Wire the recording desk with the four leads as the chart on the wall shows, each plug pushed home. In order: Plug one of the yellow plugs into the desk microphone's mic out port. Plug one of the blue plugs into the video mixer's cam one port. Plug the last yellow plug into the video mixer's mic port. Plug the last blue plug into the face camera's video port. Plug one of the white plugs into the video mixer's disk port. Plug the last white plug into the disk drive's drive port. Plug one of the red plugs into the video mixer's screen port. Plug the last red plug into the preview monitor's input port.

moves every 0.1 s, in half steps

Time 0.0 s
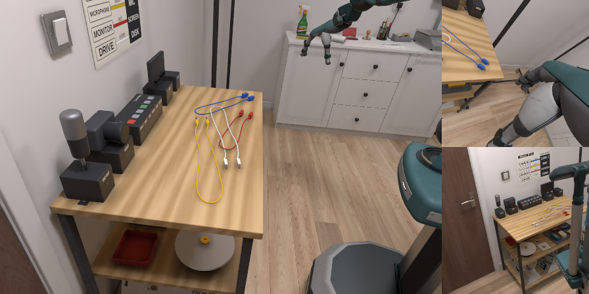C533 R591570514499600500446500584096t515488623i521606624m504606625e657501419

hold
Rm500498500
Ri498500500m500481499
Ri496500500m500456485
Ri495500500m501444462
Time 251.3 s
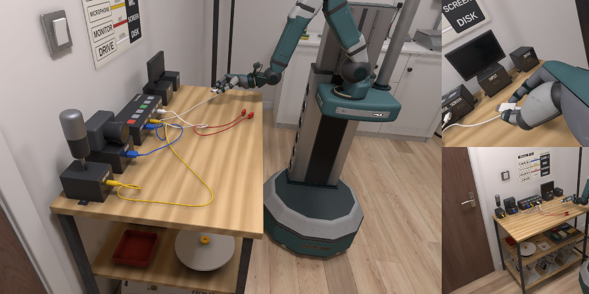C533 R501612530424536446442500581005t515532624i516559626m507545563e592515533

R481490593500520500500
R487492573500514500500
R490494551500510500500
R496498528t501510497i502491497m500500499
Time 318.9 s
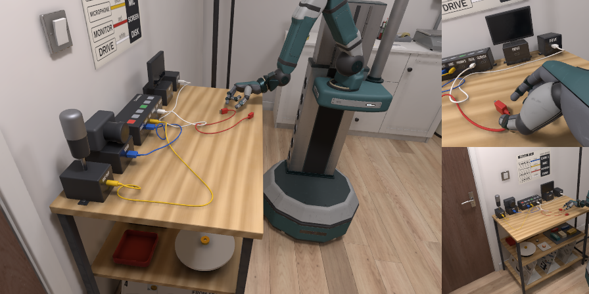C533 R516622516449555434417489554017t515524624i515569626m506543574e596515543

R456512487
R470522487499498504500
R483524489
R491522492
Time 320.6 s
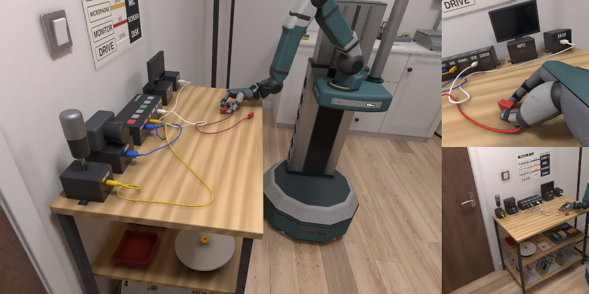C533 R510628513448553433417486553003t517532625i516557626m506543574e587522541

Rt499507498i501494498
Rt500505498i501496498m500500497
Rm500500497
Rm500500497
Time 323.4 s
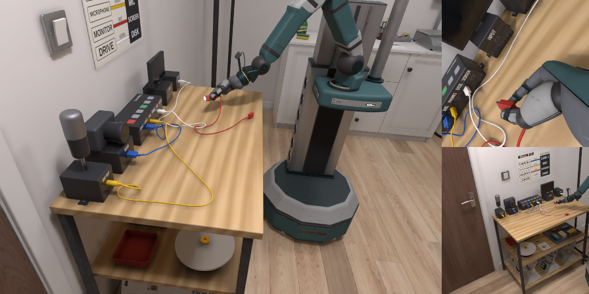C533 R494613508436525427454563562002t517534624i516557625m506545565e596515541

R435516478450536481500t501508497i501491497m500500499
R434514480451536479500t501509497i501490496
R434514480451536479500t501510497i501489496m500500498
R433514477453538481500t501512497i502488496
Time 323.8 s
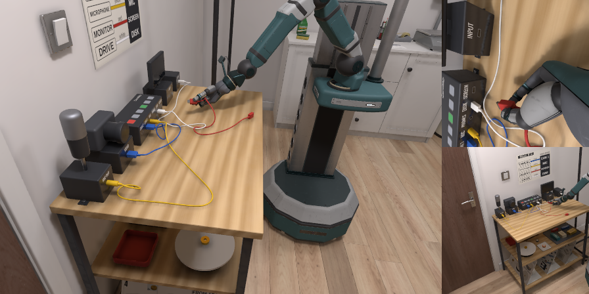C533 R479616503421511440479588543001t517534624i516557625m506545564e587523537

R436512477453536481500
R437512479457536481500
R440512486468528486500
R444512494481518492500
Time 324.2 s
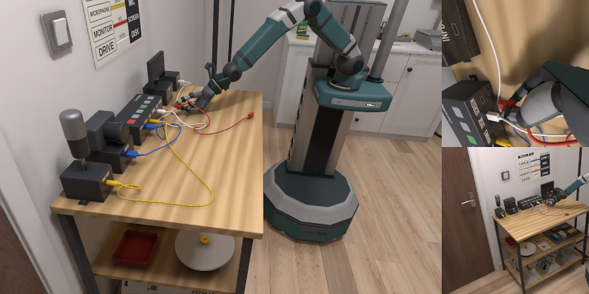C533 R465619499409506458499599517001t517535624i516557625m506545563e580532534

R454510501491510496500
R466508504t502509497i502489496
R483506503t501505499i501493498
R494502501t501503499i501495498m500500501
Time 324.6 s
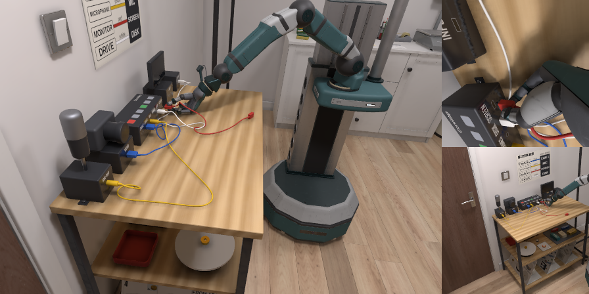C533 R457621500408506462501599513001t517535624i516557625m506545563e575537533

hold
Rm500500502
Rt501505498
R496498502
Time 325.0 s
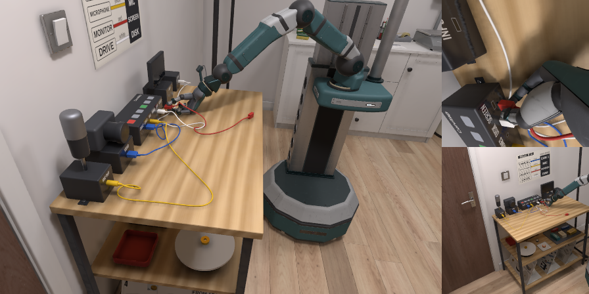C533 R457621500408506462501599513002t517534624i516557625m506545564e575538533

R491498503500502500500
R491500503
R494500501
hold
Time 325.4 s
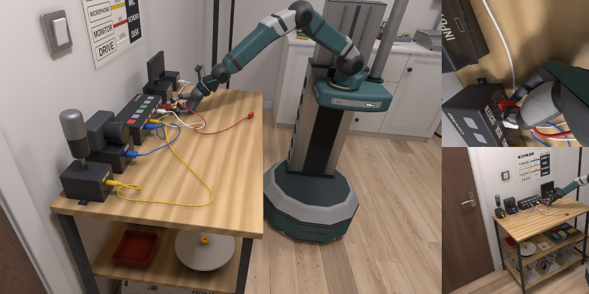C533 R455620500407506463501599513002t517534624i516557625m506545565e574539533

R498498499
R496500499
R496500499
R494500501
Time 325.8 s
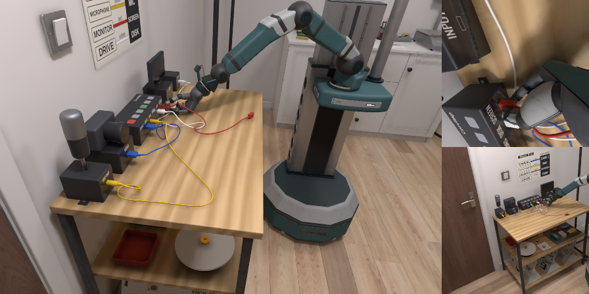C533 R455620500407506463501599513002t517534624i516557625m506545565e574539533

R494500501
Rt501505499i501494498
R497500501t501506499i501493498
Rt501508498i501492497m500500499
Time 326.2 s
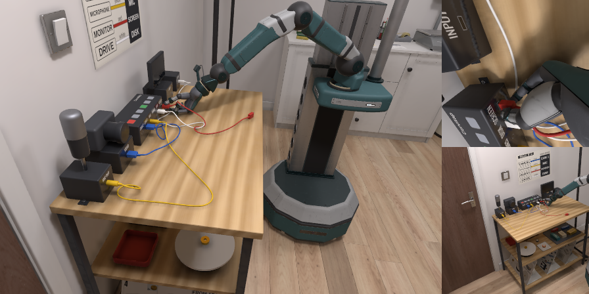C533 R454620500407506463501599513002t517534624i516557625m506545565e574539533

Rt501509497i501490497
Rt501510497i502489497m500500498
Rt501513496i502487496
R496502499i502486495
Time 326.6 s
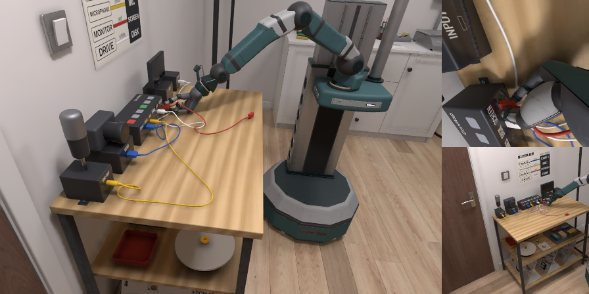C533 R454620500407506463501599513001t517535624i516557625m506545563e574540533

R492504497t501514496i502485494
R490504493
R490502493
hold
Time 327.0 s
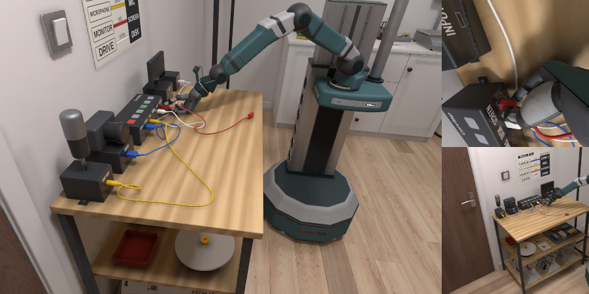C533 R453621500407506463501599513001t517535624i516556625m506545563e573541533

R492500497
hold
hold
R488498499t502517494i503484493
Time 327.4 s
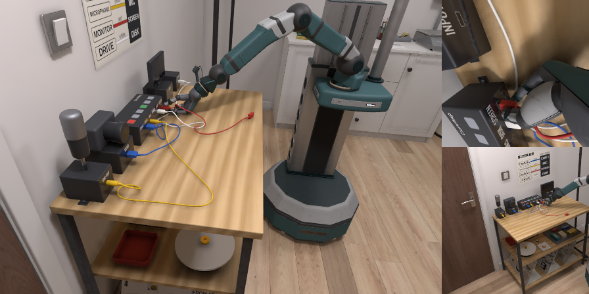C533 R453621500407506463501599513001t517535624i516556625m506545563e573541533

R483496503t503521492i504480491
R481496504i504479491
R478496504499502502500
hold
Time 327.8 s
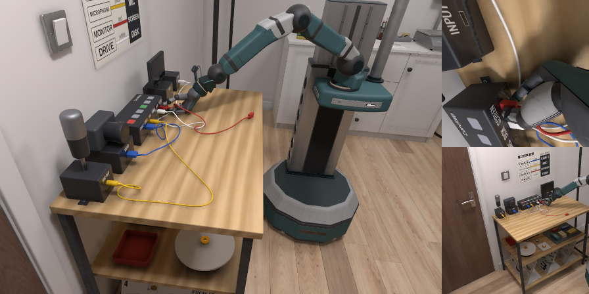C533 R452621500407506463501599513000t516536624i516557625m506545563e572542533

Rt501520492i504478490
R486496500
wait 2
R493500500
R500502500
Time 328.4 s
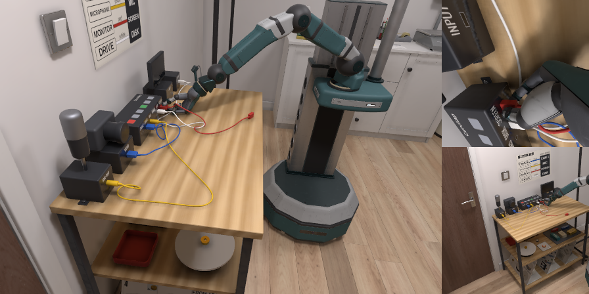C533 R452621500407506464501599513000t516536623i517557625m506545563e573542533

R493500500
R484496502
R484496502
hold
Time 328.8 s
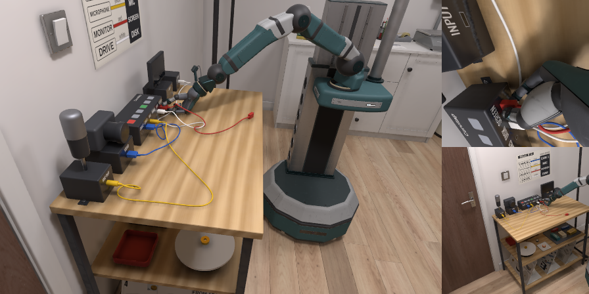C533 R452621500407506464501599513000t516536623i517557625m506545563e572542533

hold
R489500502t501517494i502481492
R493502503t501512496i502486495
R494502501t500504499i501495499
Rt501499500i501501500
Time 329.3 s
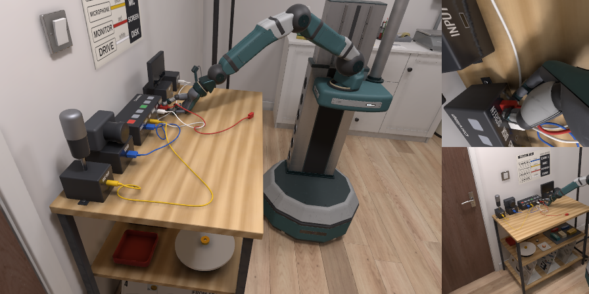C533 R452621500407505464501599512001t516535624i516557626m506545563e572542533

Rt500497500i500503500
Rt500496500i500505500
Rt500494500i499508500m500499505
Rt500494500i499508500m500499504
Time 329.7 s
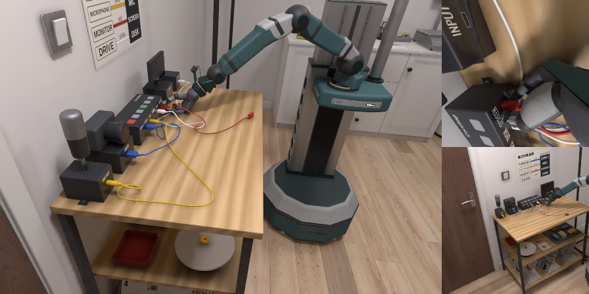C533 R451621501407505464501599513009t515530624i516563625m506544565e572542533

R500502500t500497500i499507499m500499508
R502500501
R511500509502500497500i499504500
R522498517504500493500m500501503
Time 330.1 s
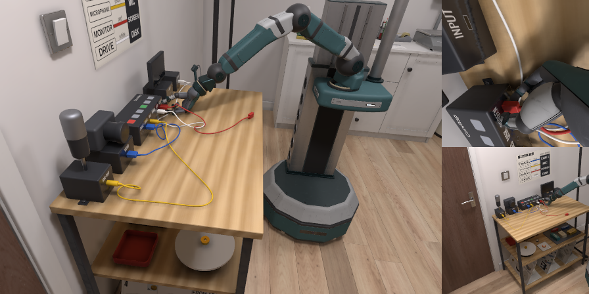C533 R452621502407507464502599514012t515528624i515566625m506543571e573541533

R534490521507496493500i499503501m500500502
R541480518513490494500i499501501m500500502
R549466509521482497500i500498500m500500502
R558458500528474497500t500495501i500501500
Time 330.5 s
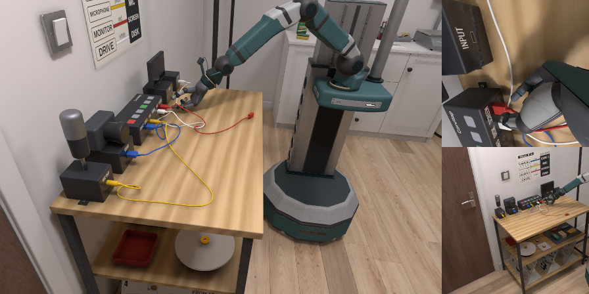C533 R462616504411515456503597526013t515528624i515568625m507543574e578533536

R562454493530468498500
R557456490529470500500
R544464488522476500500
R530476491514482500500
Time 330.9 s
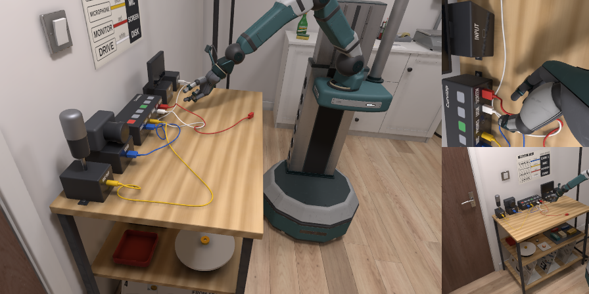C533 R473608502421524443497590543019t515523625i515570625m507543574e588522537

R515488496508490498500
hold
R501500498500500500500
R501500498
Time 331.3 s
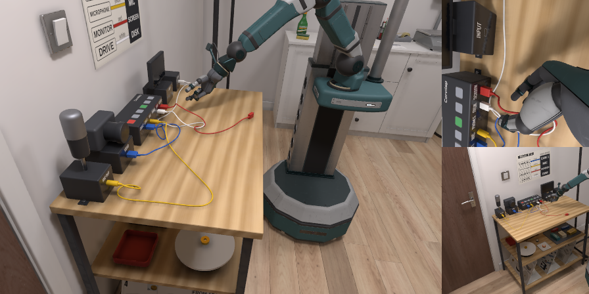C533 R475607502423526442496589545019t515523625i515570625m507543574e589521538

hold
R502500501502498501500t500502500i500499500
R517502504508492503500
R537502506516482506500
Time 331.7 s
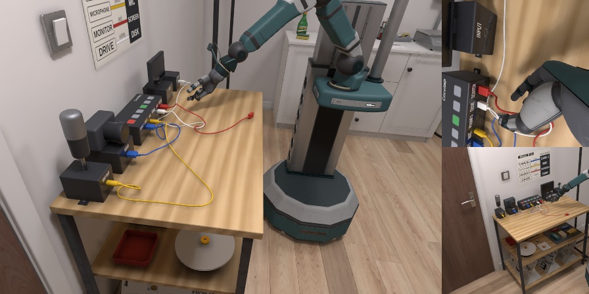C533 R477608502425527440493587548017t515525625i515569625m507543574e590520538

R559504508526470508500
R578508513535460509500
R591508515543452512500
R599508513546448514500
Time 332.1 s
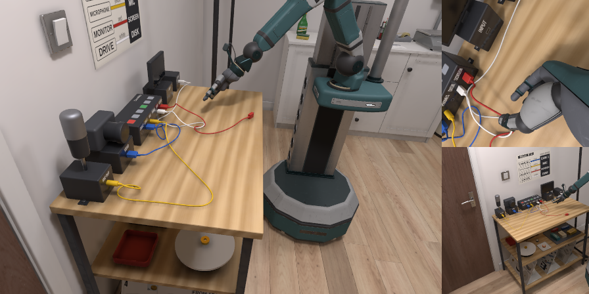C533 R495609504443540428468570564016t515525625i515569625m507543574e599513541

R605508512546446514500
R603510511547446512500
R603508508547444512500
R603508508547444512500
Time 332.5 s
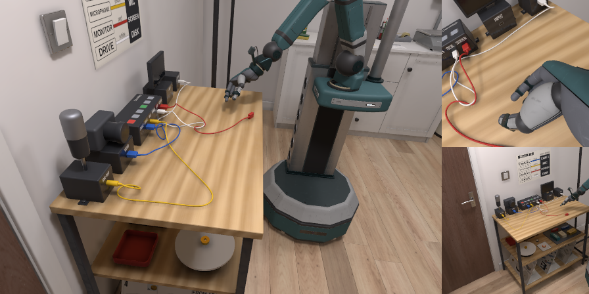C533 R518612507467561427436543564016t515525625i515569625m507543574e612506545

R601508507546444514500
R599508506546444514500
R589508504540450512500
R575506502534456511500
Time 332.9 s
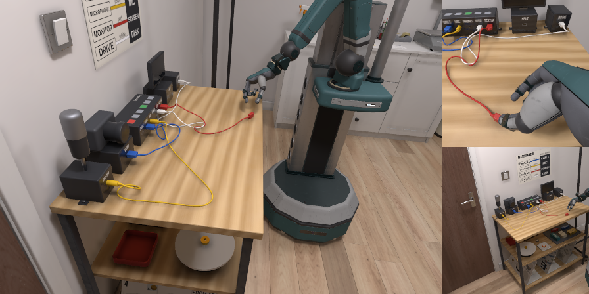C533 R538614510486579440412517544016t515525625i515569625m507543574e625502548

R556504499524466507500
R537504498517478504500
R518502498509488501500
hold
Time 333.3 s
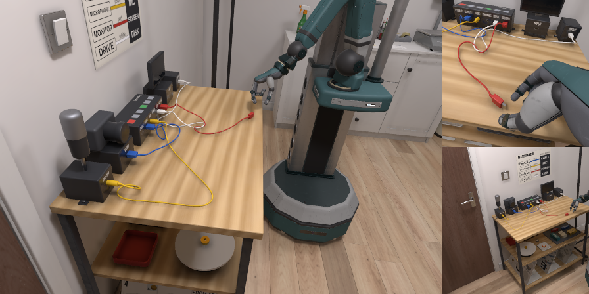C533 R545615510491585448406510532016t515525625i515569625m507543574e631501550

hold
hold
R488510492498500503500t500502500i500499500
R476520486497500508500t500506499i501495499m500500499
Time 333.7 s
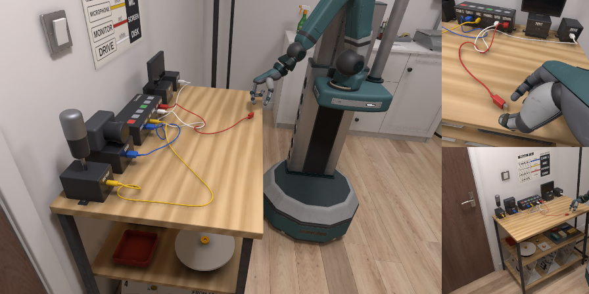C533 R544616509490584447406509532015t515526625i515569625m507543574e629501549

R465530481496500509500t500502500i500497500m499500500
R463534480495498511500t500505499i501496499
R472534484496498509500t500499500i500501500m500500501
R483534489498498506500i499500500
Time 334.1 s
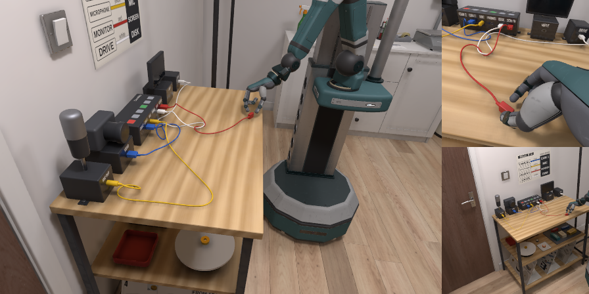C533 R537623505486582445405504531010t516529624i516566625m506543574e617505544

R492528490
R496524492
R498514496
R500506500500500500500
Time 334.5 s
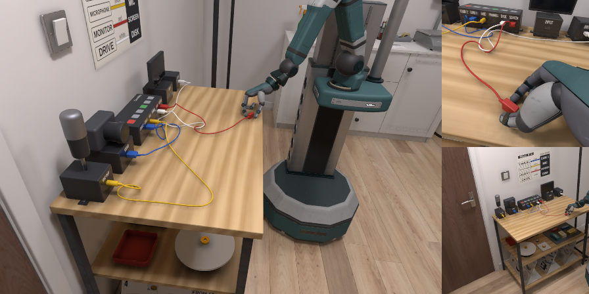C533 R536627504485582445405503530012t515528624i515566625m506543574e611507542

hold
Rt500505500i501496500
hold
Ri500496500
Rt500504500i500496500
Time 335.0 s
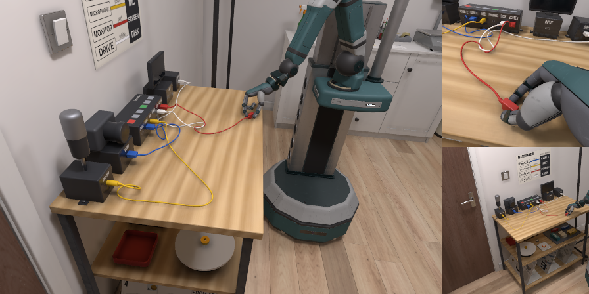C533 R536627504485582445405503530006t515532624i516563625m506543575e610507542

Rt500504500i500496500
Rt499504500i500495500
Rt499505500i500495500
Rt500502499i500497499m500500499
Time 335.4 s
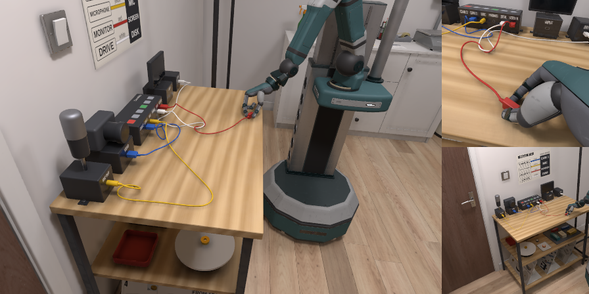C533 R536627504485582445405503530002t515535625i516561626m506543575e611507542

Rt501506497i501492497m500500498
Rt502510496i502488496m500500497
Rt502511496i502489496m500500497
Rm500500497
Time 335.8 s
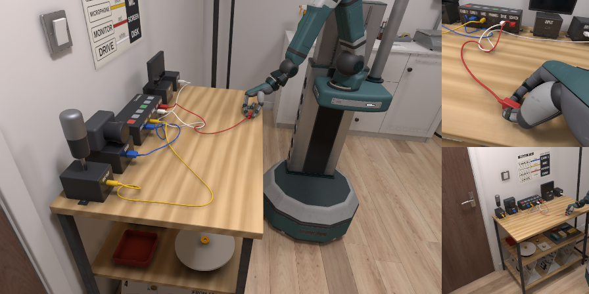C533 R536627504485582445405503530000t515536624i516559625m507544572e610507542

Rm500500497
Rm500500497
Rm500500497
R501498498
R501488498t501511497i501489496m500500497
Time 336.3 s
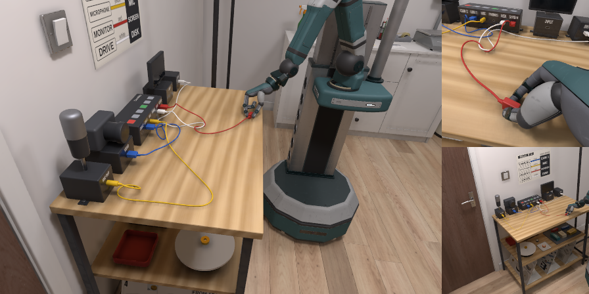C533 R536627504485582445405503530000t515537623i516559625m507544568e611507542

R500474500t502509498i501490497m500500497
R500466500t501505499i500494498m500500497
R500462500t501504499i500496499m500501498
R500466500
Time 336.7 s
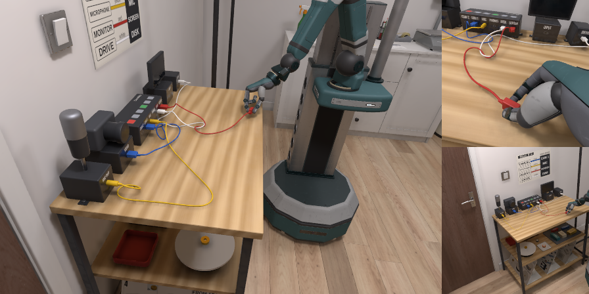C533 R536621504485582445405504530001t515536624i516560625m507544564e617505544

R500474500m500501500
R500486500m500500501
hold
hold
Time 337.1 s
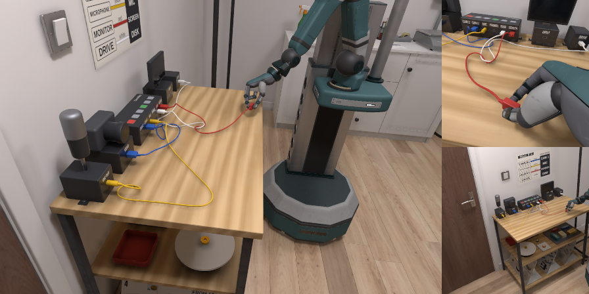C533 R536617504485582445405503530001t515536624i516560625m507545565e620504545

hold
R496500499508492498500
R491500499519484496500
R486498500531474494500
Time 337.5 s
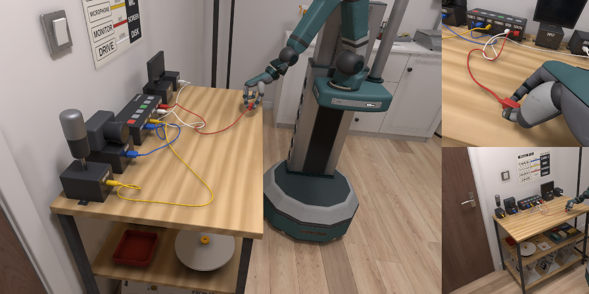C533 R535618504491587452403503523001t515536624i516560625m507545565e620504545

R483498501538464490500
R481498499542458487500
R480498501542454487500
R480498501541452486500
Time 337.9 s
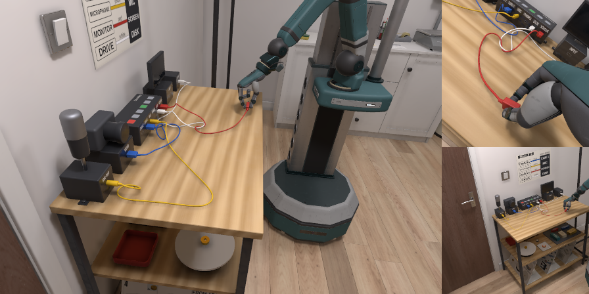C533 R532618506510598481401509493001t515536624i516560625m507545565e617505544

R481498499539450485500
R481500499536448486500
R481502499533446483500
R483502501531444482500
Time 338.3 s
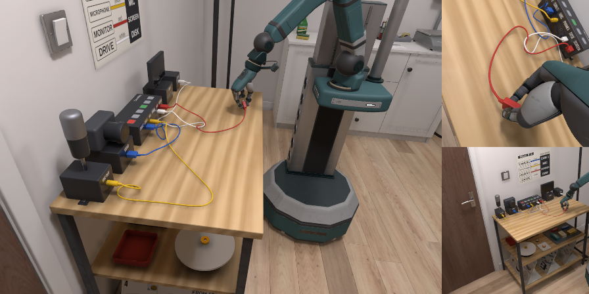C533 R529618507523596513412526461001t515536624i516560625m507545565e609508541

R483502501528444483500
R483502501524444482500
R486502500522444481500
R486504500521442480500
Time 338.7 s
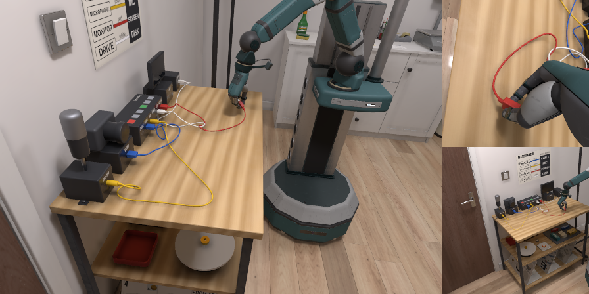C533 R525618508524588540439546435001t515536624i516560625m507545565e600513537

R486504503517442478500
R486504503516440477500t502505499i501494498
R486502503514440476500t502504499i501495498
R485502504509442475500
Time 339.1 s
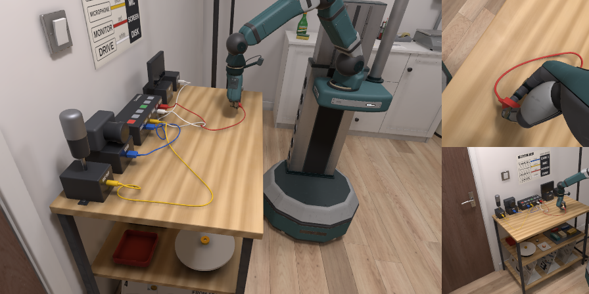C533 R522618510516579559481561423001t516536624i516560625m507545565e591521533

R487502506508442474500
R487502506504442472500t500505499
R487502506503442471500
R487502506498442470500t500506498i501494498
